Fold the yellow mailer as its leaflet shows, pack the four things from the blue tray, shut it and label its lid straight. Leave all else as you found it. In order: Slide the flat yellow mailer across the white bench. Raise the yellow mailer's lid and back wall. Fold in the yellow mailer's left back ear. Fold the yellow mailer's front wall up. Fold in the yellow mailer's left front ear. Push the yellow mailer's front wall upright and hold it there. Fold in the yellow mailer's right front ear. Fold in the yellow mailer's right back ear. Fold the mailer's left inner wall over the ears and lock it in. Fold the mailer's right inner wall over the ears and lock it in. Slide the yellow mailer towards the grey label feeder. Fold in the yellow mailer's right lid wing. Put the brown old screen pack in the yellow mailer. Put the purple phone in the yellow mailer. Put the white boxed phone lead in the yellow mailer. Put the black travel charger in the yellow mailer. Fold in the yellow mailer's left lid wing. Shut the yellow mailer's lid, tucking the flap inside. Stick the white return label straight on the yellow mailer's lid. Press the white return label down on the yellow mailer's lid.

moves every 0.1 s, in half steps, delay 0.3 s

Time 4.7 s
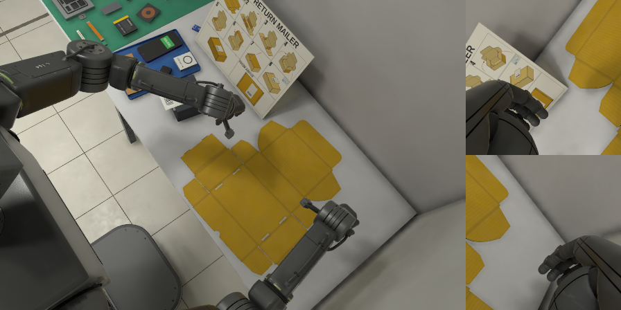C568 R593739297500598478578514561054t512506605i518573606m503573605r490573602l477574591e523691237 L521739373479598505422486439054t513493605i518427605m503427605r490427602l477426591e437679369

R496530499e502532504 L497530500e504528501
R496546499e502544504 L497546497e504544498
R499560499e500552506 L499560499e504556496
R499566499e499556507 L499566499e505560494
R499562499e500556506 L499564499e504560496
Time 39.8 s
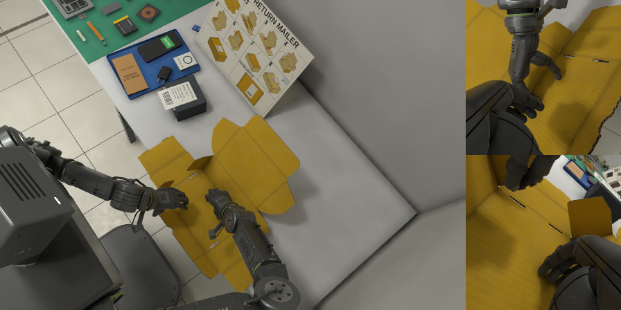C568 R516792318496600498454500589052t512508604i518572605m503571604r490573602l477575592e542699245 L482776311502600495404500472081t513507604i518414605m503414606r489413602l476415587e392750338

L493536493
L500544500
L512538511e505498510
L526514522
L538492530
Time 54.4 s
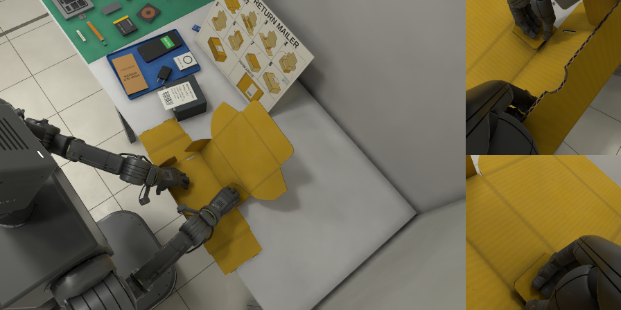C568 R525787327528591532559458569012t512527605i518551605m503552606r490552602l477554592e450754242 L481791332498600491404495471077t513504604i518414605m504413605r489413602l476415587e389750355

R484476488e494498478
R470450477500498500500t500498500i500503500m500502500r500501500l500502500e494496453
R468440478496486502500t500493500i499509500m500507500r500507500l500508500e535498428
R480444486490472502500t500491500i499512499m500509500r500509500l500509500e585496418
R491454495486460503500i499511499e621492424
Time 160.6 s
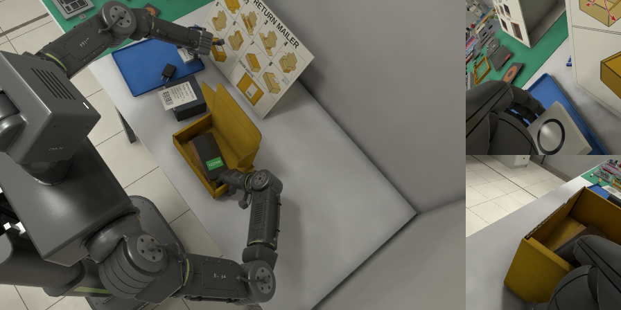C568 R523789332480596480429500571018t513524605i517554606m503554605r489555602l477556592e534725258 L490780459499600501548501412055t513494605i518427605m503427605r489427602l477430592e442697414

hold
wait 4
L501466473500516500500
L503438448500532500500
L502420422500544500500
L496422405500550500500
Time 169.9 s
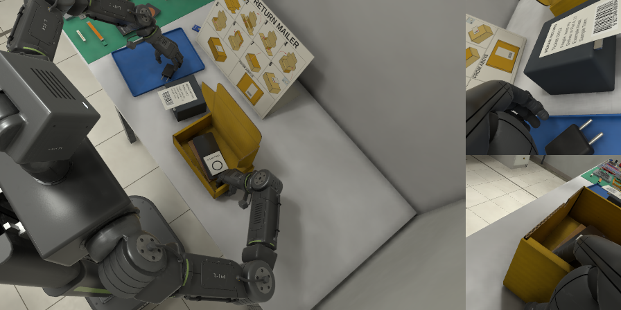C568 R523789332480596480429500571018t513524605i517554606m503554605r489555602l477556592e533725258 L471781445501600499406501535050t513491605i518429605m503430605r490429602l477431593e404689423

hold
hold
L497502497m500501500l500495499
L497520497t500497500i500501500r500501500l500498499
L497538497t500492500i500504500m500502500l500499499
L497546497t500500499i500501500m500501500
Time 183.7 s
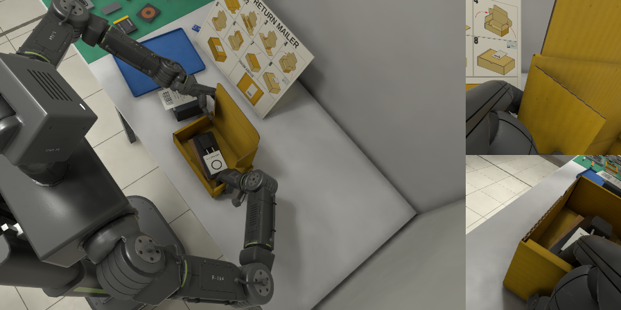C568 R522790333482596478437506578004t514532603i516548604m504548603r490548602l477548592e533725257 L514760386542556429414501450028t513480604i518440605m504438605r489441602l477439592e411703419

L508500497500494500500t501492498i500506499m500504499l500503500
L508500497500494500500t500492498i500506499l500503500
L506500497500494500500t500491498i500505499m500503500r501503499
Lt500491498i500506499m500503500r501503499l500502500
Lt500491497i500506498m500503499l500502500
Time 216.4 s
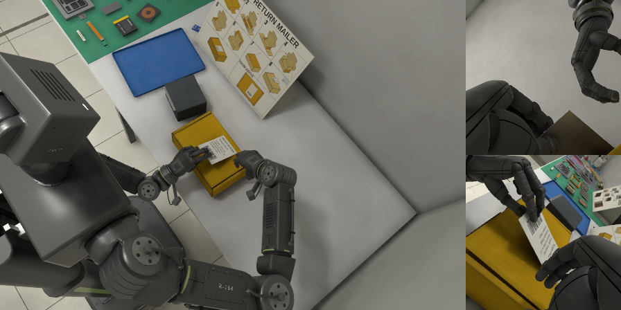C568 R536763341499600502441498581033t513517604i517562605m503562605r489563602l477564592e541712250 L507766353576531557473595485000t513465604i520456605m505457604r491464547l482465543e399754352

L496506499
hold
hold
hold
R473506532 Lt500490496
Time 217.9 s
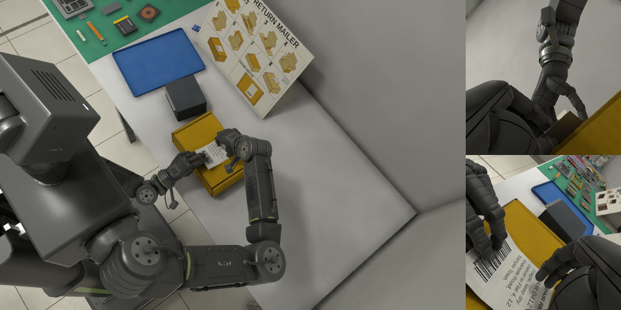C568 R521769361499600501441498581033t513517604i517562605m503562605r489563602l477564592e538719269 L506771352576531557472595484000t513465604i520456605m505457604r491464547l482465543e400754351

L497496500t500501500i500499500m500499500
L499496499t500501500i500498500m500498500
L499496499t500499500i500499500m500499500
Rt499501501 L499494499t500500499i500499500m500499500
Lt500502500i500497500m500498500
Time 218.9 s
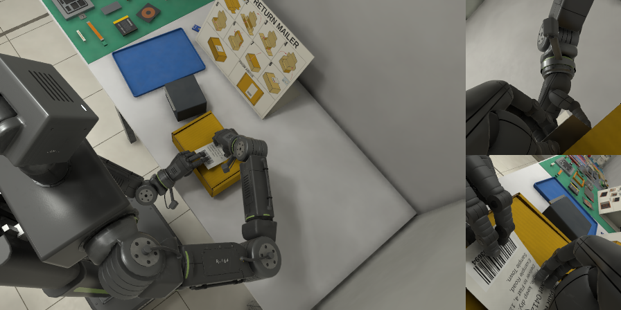C568 R520773362499600501441499581033t513516604i517562605m503562605r489563602l477564592e537720271 L505770352576531557473595485006t513471604i520452605m505452605r491464547l481465543e399754351

Rt498501500 L474498481r500501503
L470498480t499501499l500501502
Rt495500500 L467498480t498501499l501500501
L456498483t497501499r500500501
Rt494498501 L443494490t497500500
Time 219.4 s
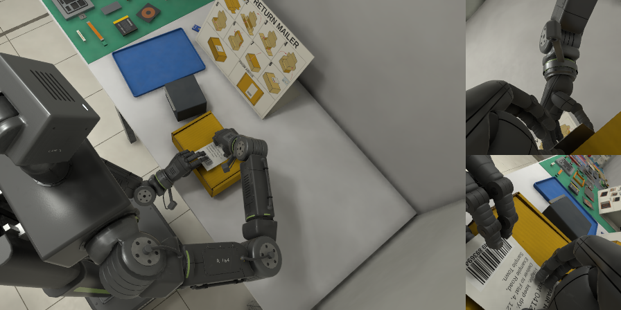C568 R520773362499600501441499581032t515517604i517562605m503562605r489563602l477564592e537720271 L504769351576531557473595485020t514479605i520446605m505446605r491467554l482467549e398754350

Rt494497501 L439494497t499497501e451486517
Rt494497501 L439492500t501497501
Rt494496500 L455494501t501497500
Rt493496500
hold
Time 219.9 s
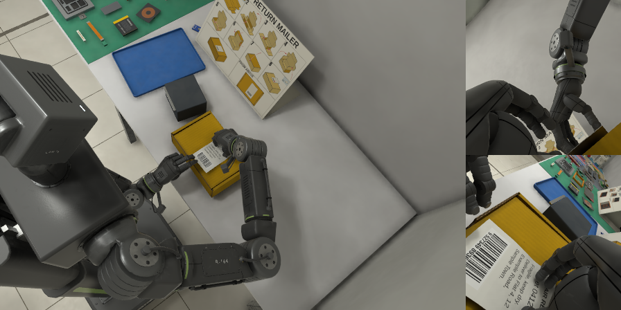C568 R519773362499600501442498581030t514519604i517562605m503562605r489563602l477564592e537721271 L495769348576531557472595485020t511478604i520446605m505446605r491467555l482467550e391753350

Rt493496500
hold
Rt493495500
hold
hold
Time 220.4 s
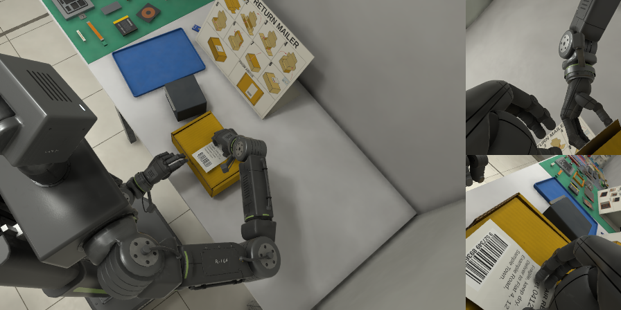C568 R519773362499600501442499581031t514518604i517562605m503562605r489563602l477564592e537720271 L489768348576531557473595485017t513475604i520446605m505446605r491467555l482467550e386751352

Rt492495500 L503502500
Rm501501500 L504502501
Rt492494500
Rm500502500
Rt492494501
Rm500501501
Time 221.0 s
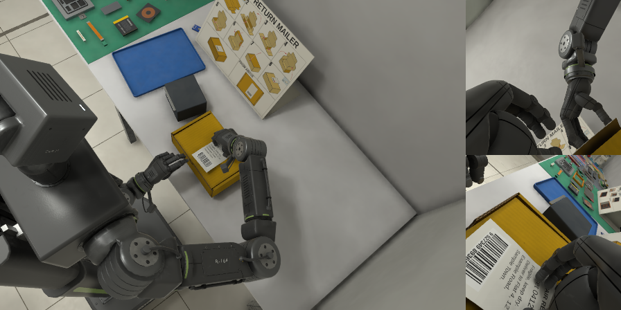C568 R519773362499600501442498581032t513518604i517562605m504562605r489563602l477564592e537720271 L489768348576531557473595485017t513475604i520446605m505446605r491467555l482467550e386751352

Rt491493501
Rm500499500
R504506498t491493500 L497498506t500506500i500494500m500494500
R504490498 L491492516t500512500i500488500m500488500
R488480489t492492499 L484486526t500516500i500484500m500484500
R458474471 L480480530t500513500i500487500m500487500
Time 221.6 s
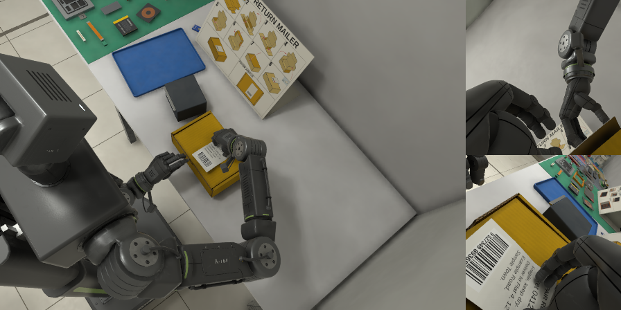C568 R519773362499600501442499581032t513518605i517562605m504563606r489563602l477564592e537720271 L489768348576531557473595485017t513475604i520446605m505446605r491467555l482467550e386751352

R441482463t505502500 L473478532
R452500469t507505500 L471476530
R474516484t506506500 L473478532
R491528495 L475480535
R496518499 L475480535
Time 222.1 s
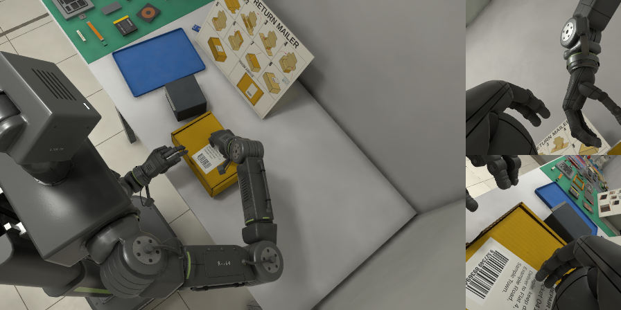C568 R515770359499600502441498581039t506511605i517562605m504563605r489563602l477564592e537720268 L487766352576532556472595484052t512492604i520428605m505428605r491467555l482467550e382750355

R499494499 L474478533
R484476488t501500500 L473478532
R458472469 L474478533
R448484462 L474478533e478480535
R458504469 L474478533
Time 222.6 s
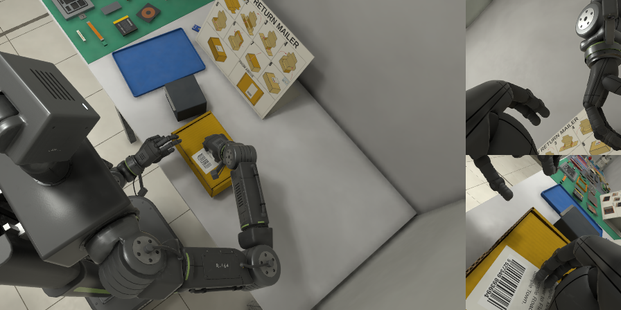C568 R512773357499600502441498581033t512517605i517562605m504563605r489563602l477564592e537721266 L481761360576532556472595484054t512494604i520427605m505427605r491467555l482467550e375745362

R477522484 L477480530
R490530493 L481484526
R497528497 L486488517
hold
L494496503
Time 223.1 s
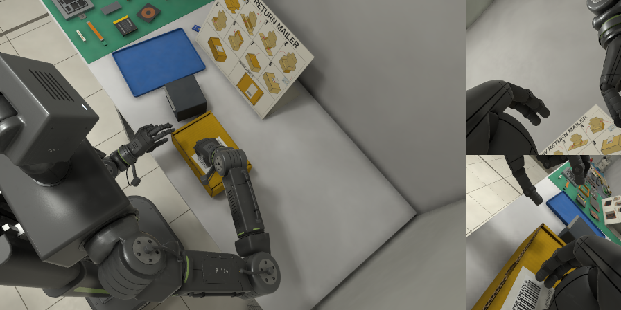C568 R505771352499600502441498581033t513516605i517562605m504563605r489563602l477564592e536722262 L477757366576531556472595485054t512494604i520427605m505427605r491467555l482467550e371742367

R499510499
hold
hold
hold
hold
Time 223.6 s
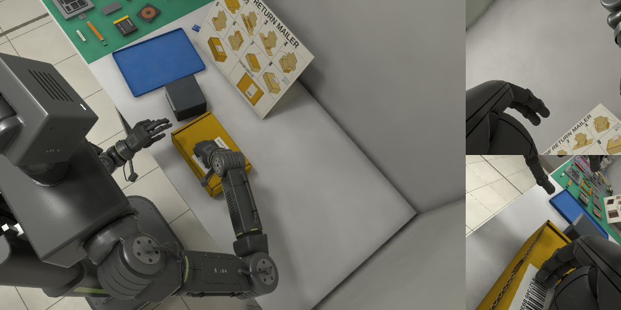C568 R505774352499600501441498581033t512516604i517562605m504562605r489563602l477564592e535723262 L475756368576531557473595485054t512494604i520427605m505427605r491467555l482467550e370740369

Rt501501500 L499500499
hold
Rt501501501
hold
Rm499499500
hold
Rm500499500
Rm501500500
R500488497t501495500i500505500m501506500r500505500l500505500
R503450494t501494500m500506500e517476494
R514416485t501493500 L499498499
R530398468t500498500i500502500
R548400449t499500500
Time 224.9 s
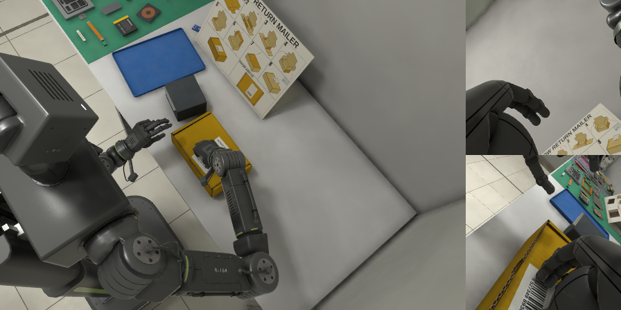C568 R505773352499600501441499581037t513515605i517564605m504565605r489565602l476567592e536723262 L475756368576531557473595485054t512494604i520427605m505427605r491467555l482467550e370740369

R562410438
R565424437
R558438445
R541456459
hold
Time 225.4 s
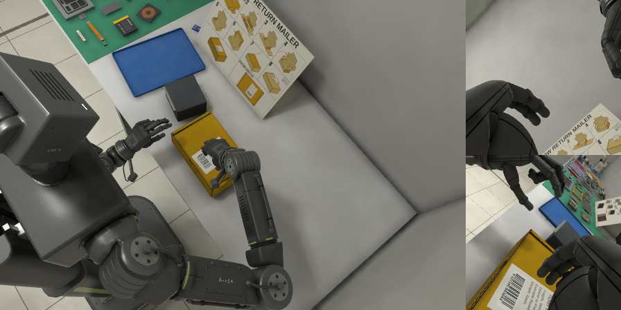C568 R513755344499600502442498581043t513511605i517567605m503567605r489567602l477569592e541713255 L475756368576531557473595485054t512494604i520427605m505427605r491467555l482467550e369740369

R510488490
hold
hold
hold
hold
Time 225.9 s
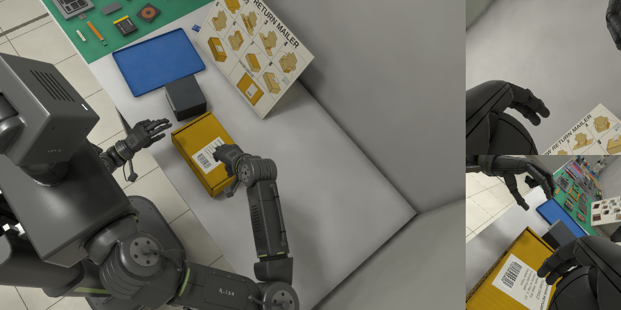C568 R520748338499600502441498581043t513511605i517567605m503567605r489567602l477569592e542707246 L475756368576531557473595485054t512494604i520427605m505427605r491467555l482467550e369740369

hold
hold
hold
hold
hold
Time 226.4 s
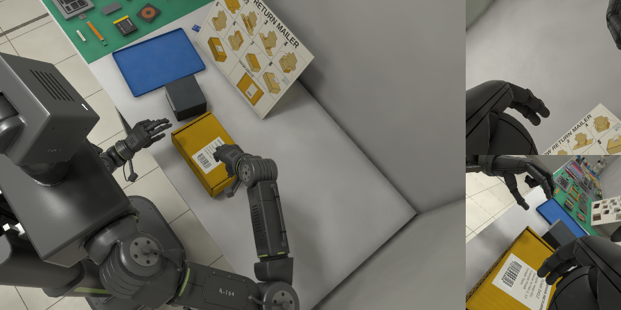C568 R520748338499600502441498581043t513511605i517567605m503567605r489567602l477569592e542707246 L475756368576531557473595485054t512494604i520427605m505427605r491467555l482467550e369740369

hold
hold
hold
hold
hold
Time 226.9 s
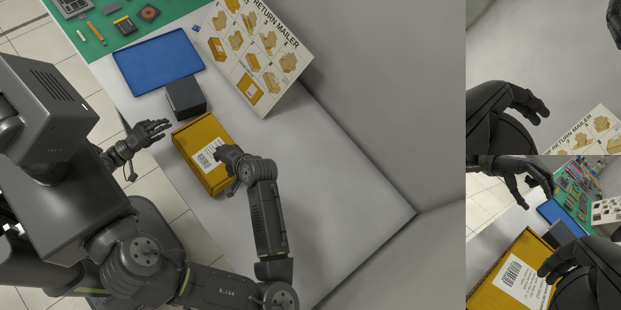C568 R520748338499600502441498581043t513511605i517567605m503567605r489567602l477569592e542707246 L475756368576531557473595485054t512494604i520427605m505427605r491467555l482467550e369740369

done
